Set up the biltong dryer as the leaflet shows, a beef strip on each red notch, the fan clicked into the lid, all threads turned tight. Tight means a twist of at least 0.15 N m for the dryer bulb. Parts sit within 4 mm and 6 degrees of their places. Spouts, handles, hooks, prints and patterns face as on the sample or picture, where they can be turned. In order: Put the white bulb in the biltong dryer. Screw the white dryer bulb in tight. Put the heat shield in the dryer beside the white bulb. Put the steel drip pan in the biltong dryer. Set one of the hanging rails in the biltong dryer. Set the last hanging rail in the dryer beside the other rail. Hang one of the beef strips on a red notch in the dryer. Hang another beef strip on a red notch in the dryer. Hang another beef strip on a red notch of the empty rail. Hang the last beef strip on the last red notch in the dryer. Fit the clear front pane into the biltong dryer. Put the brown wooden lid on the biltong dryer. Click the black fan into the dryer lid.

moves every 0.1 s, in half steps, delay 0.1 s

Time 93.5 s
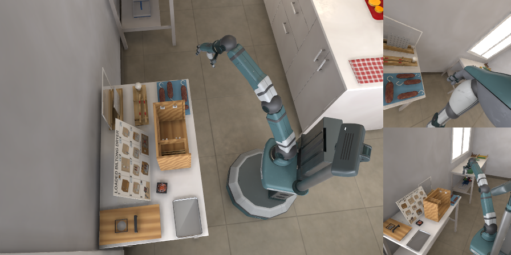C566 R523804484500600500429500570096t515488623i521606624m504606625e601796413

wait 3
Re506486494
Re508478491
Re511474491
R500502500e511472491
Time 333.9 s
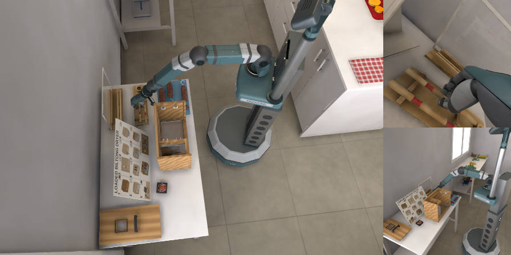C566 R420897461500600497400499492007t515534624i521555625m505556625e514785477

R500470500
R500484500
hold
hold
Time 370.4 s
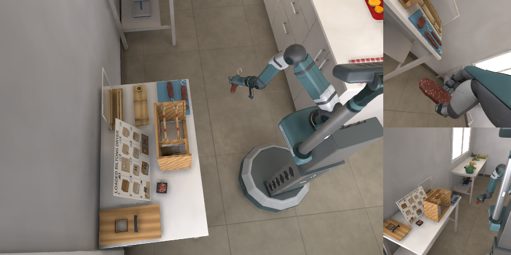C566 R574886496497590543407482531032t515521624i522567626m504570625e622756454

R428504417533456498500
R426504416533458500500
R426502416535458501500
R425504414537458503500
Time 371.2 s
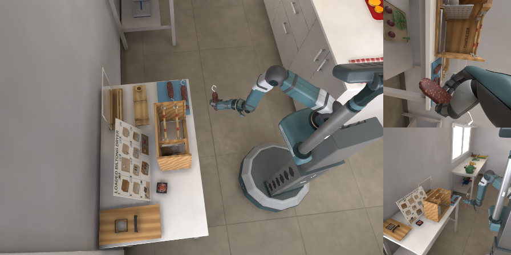C566 R539886460457554572410485458032t515521624i522567626m504570625e600771432

R422506411541466510500
R421506412540468512500
R421504412539472514500
R423504413539474514500
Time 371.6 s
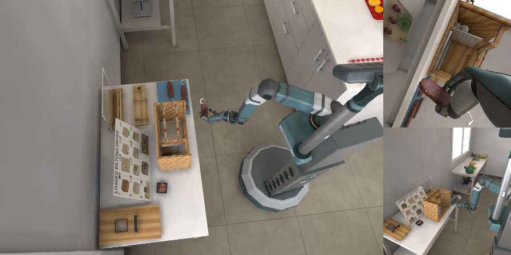C566 R524886444439531573422493438032t515521624i522567626m504570625e594780423

R425506417538476515500
R436506427532482514500
R449504443526486512500
R464502460517492507500
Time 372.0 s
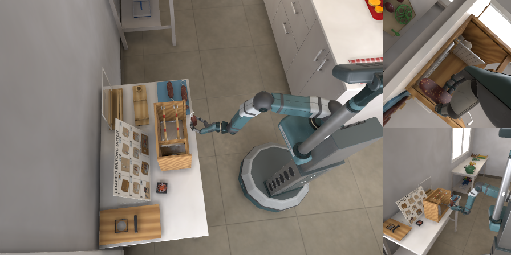C566 R507887427426504567433504426032t515521624i522567626m504570625e590794411

R479500474509494504500
R490500486
R497500493502498501500
hold
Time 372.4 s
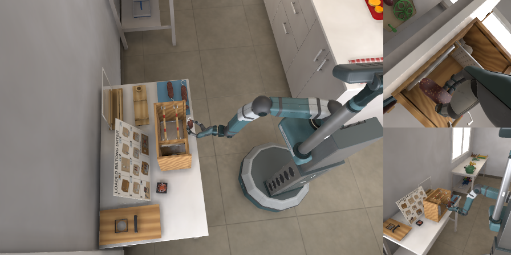C566 R504887423424499565435506424032t515521624i522567626m504570625e590797409

hold
R503496492
R497496486500498500500
R473496487500498500500
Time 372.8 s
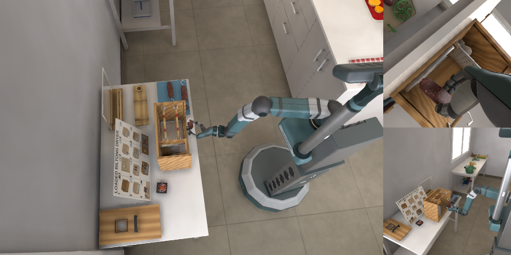C566 R504886422423499564436506424032t515521624i522567626m504570625e590796409

R446498491500498500500
R436498491500498500500
R441500492
R456498495
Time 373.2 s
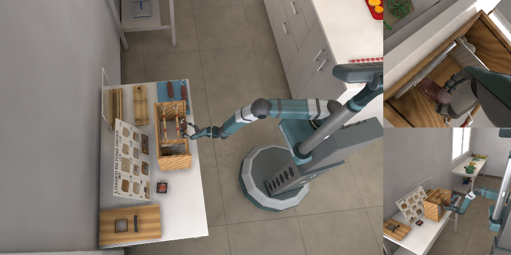C566 R493886420423499563437507423032t515521624i522567626m504570625e589800408

R472500496
R486500496
hold
R501498498500500500500
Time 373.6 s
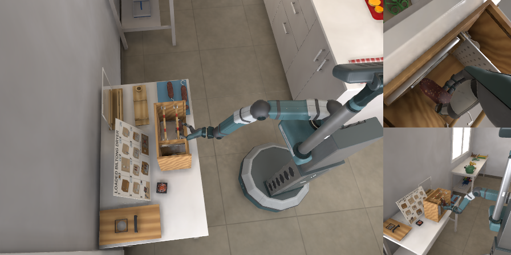C566 R488886420422499563437507423032t515521624i522567626m504570625e589803407

hold
R498500499
R487502487498498499500
R479498474499496497500
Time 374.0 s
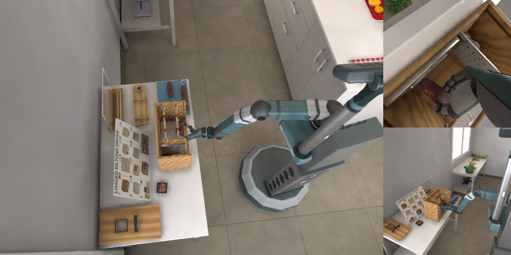C566 R487886418422499562438506422032t515521624i522567626m504570625e589804407

R480484472501496498500
R484468477500496500500
R490456486
R496454495
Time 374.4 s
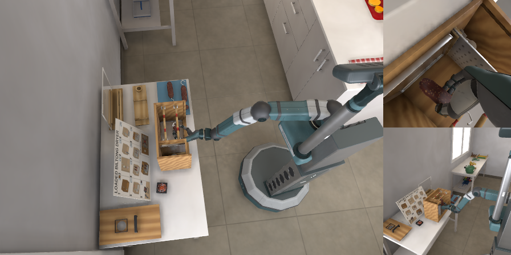C566 R483881414420500561440507421032t515521624i522567626m504570625e589800405

R506464506
R513478516497502501500
R513496516491502506500
R509510511485502512500
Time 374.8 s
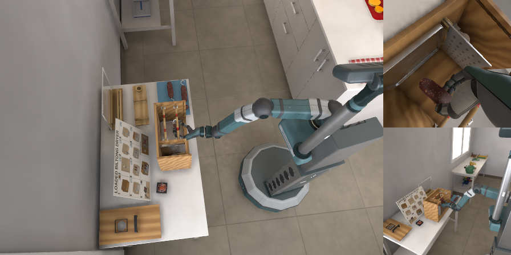C566 R485876416421501561439504421032t515521624i522567626m504570625e590795406

R502516504485500512500
R500518500489500509500
hold
hold
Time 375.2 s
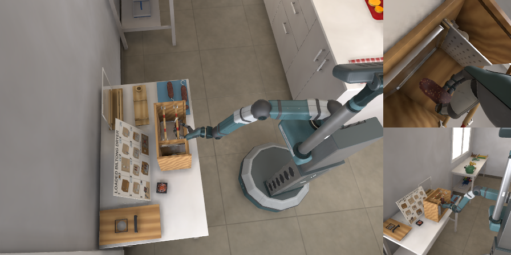C566 R485879416421500562438493422032t515521624i522567626m504570625e589801406

hold
hold
R500500500t501507499i499495498m500498499
Rt500499500i500499500m500499500
Rt500498500i500502500m500502500
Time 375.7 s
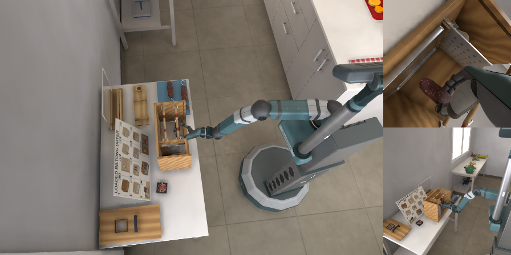C566 R485879416421500562438493422033t515521624i521568626m504570625e589801406

Rt500496500i500504500m500505500
Rt500494500i500512500m500508500
Rt500494500i500511499
Rt500499500i500506499
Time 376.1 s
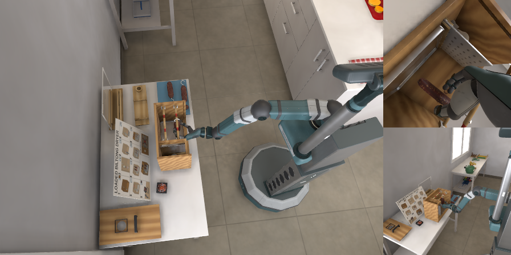C566 R485879416421500562438493422048t515514624i521577626m504577625e589801406

hold
hold
Ri500499500
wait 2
R521500490499498502500
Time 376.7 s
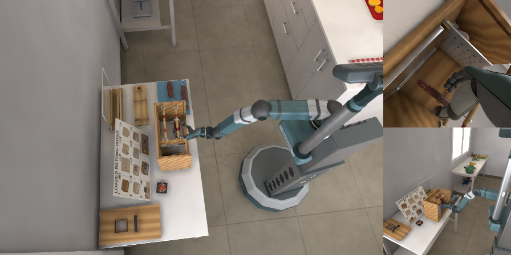C566 R485879416421500562438493422047t515515624i521578625m504578625e589801406

R544500481
R569498483496498499500
R582498492486498500500
R559498501460500502500
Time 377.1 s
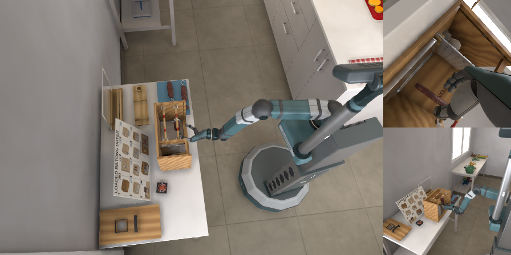C566 R498879413420503560440489421047t515516624i521578625m504578625e590794404

R526500508434500502500
R506502513420500502500
R500500512417502503500
R498500511416502504500
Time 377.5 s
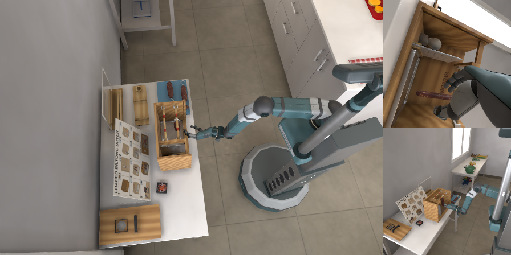C566 R501880414420533550440449438047t515516624i521578625m504578625e590791407

R500502512415502506500
R498504513415502506500
R498504513416502507500
R498504513416500507500
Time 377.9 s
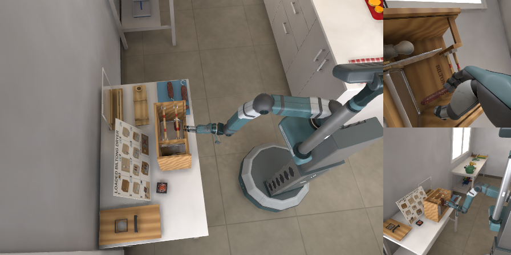C566 R501882415419552527442422476047t515516624i521578625m504578625e590791409

R500506514415500509500
R500508514417500510500
R500510514417500510500
R500510514417500510500
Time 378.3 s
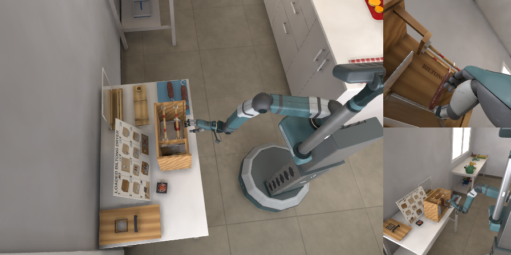C566 R501883417416553493447419526047t515516624i521578625m504578625e590795413

R500512514416498512500
R500512512416498512500
R500512512416498512500
R500514512417496513500
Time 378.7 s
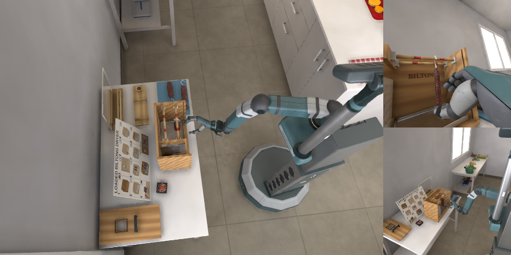C566 R500885418412529462452451573047t515516624i521578625m504578625e590804415

R500514512420496512500
R498512511431496510500
R499508509444496509500
R501506506460498507500
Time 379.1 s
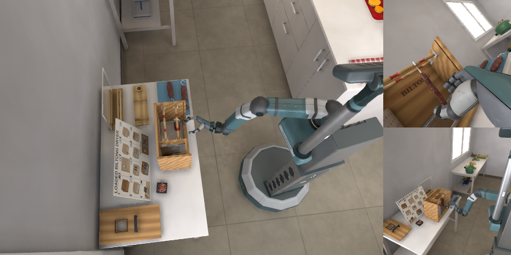C566 R500887420413499452452490587047t515516624i521578625m504578625e591811416

R501504503476498503500
R501502503489500502500
hold
R502500501500500500500
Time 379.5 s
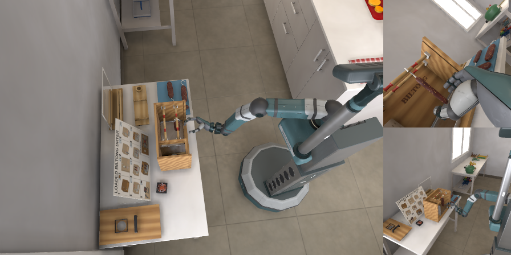C566 R500887420413492451451499587047t515516624i521578625m504578625e591813416

R500500500
R499498497t500505500i500496500m500495500
R502500482500498500500
R505500463500494500500i500496500m500495500
R506500437500490500500t500504500i500496500m500495500
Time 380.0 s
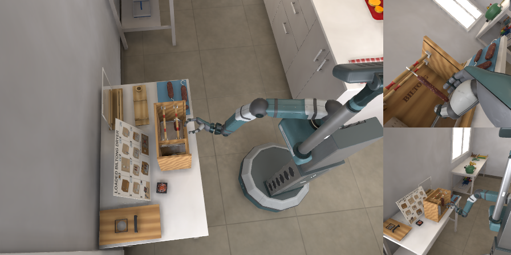C566 R500887417414492450450499587040t515519624i521574625m504574625e591812415

R507500416500486500500t500504500i500496500
R509504410498484499500i500496500
R509502417498486499500t500503500i500499500
R506500437500490500500i500499500
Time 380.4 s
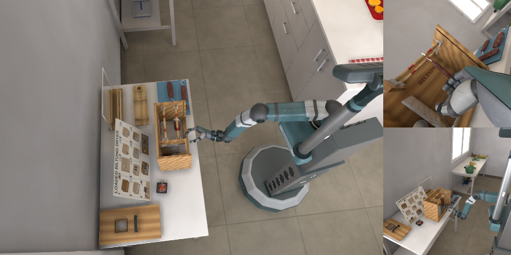C566 R502888400419492442442500581032t515523624i521570625m504570625e590812407

R503500459500492500500t500504499i500498500m500498500
R502502479t499500500i500501500m501500500
Ri500500501m500501500
R501500498m500501500
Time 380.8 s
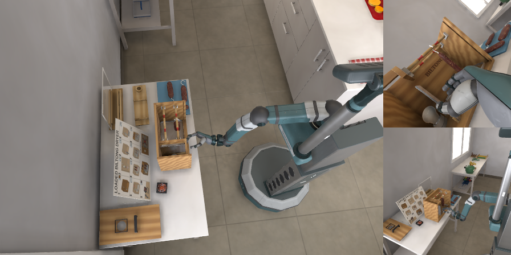C566 R503888393422492439438500579030t515525624i521570626m504570625e590812403

Rt500499500i500499500
hold
B500500495
B500500485
B500500472
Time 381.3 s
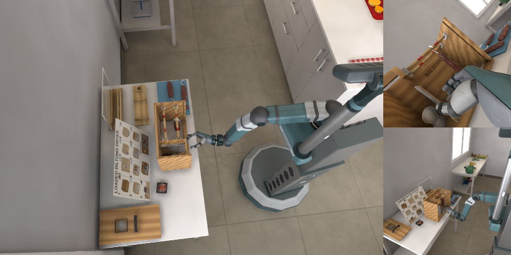C566 R503888396420492440440500580030t515524624i521569625m504570625e590812404

R501500503 B500500461
R501500503 B499500452
B499500443
R502498501 B499500436
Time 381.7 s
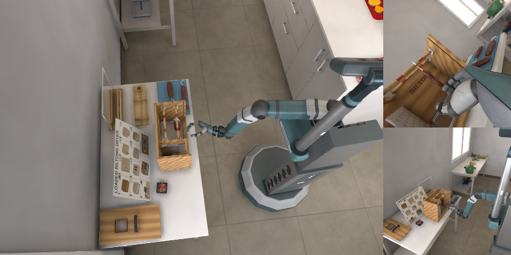C566 R505888420413492452451500587030t515524624i521569625m504570625e593812416

B500500430
R501500503500500500500 B500500425
B499500421
R502500501 B499500420
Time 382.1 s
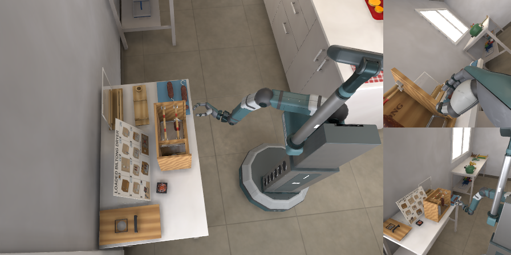C566 R516888458404492472472500596030t515524624i521569625m504570625e601812434

B499500421
B500500422
B499500425
B499500430
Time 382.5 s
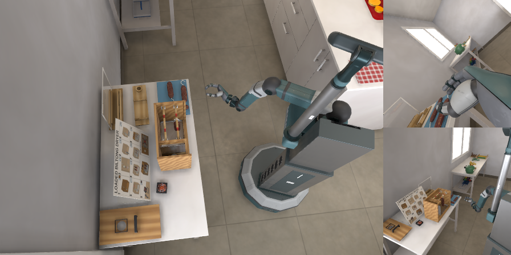C566 R534888489401492492492500600030t515524624i521569625m504570625e610812447

B499500437
B500500444
R500500500 B500500453
B500500463
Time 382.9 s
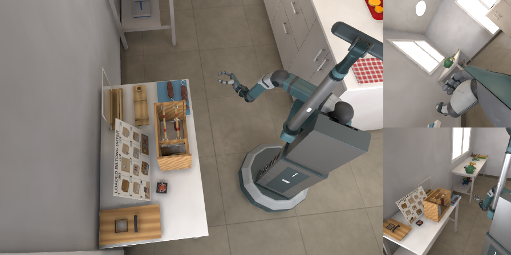C566 R554888514401492510510500599030t515524624i521569625m504570625e623812459

B500500474
R498498499 B500500485
R498500499 B498500495
R499500497 B492500500
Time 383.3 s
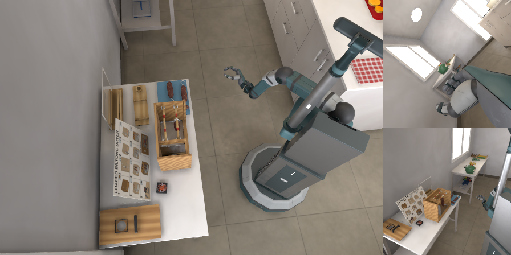C566 R563888522402492517517500599030t515524624i521569625m504570625e629811463

B483500501
B472500500
B462500500
B453500500
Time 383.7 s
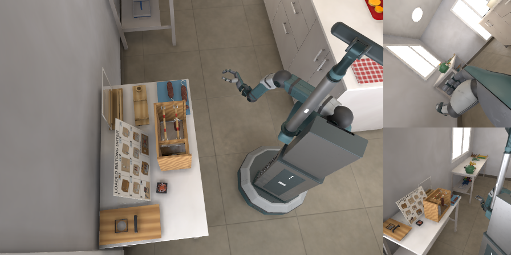C566 R557888512402492517517500599030t515524624i521569625m504570625e623812454

B446500500
B440500500
B435500500
B432500500
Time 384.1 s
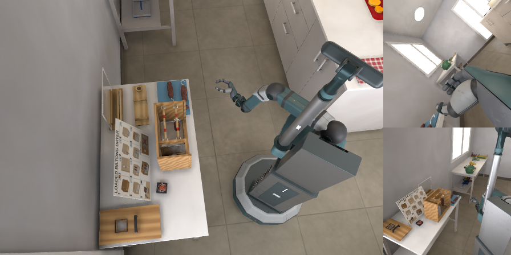C566 R544888490402492517517500599030t515524624i521569625m504570625e610812432

B431500500
B432500500
B434500500
B437500500
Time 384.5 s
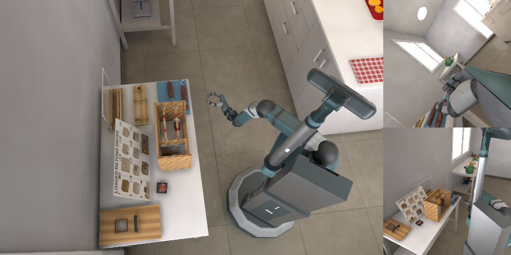C566 R531888468402492517517500599030t515524624i521569625m504570625e599812413

B442500500
B450500500
B458500500
B467500500
